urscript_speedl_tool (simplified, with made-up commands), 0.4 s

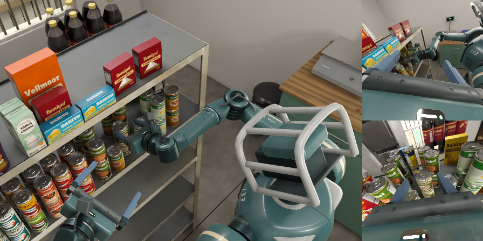R -177 881 786, -66 31 68, 72 1 69, 72. L -149 673 438, 35 17 92, 81 43 -39, 110. Camera 2143, 0 73 68, 100 0 0

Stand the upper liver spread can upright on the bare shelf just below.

right: speedl(in_tool([-0.049, -0.002, 0.060, 0.00, 0.00, 0.00]), a=5)
right: rq_move(88)
left: speedl(in_tool([0.000, 0.000, 0.000, 0.00, 0.00, 0.00]), a=5)
left: rq_move(0)
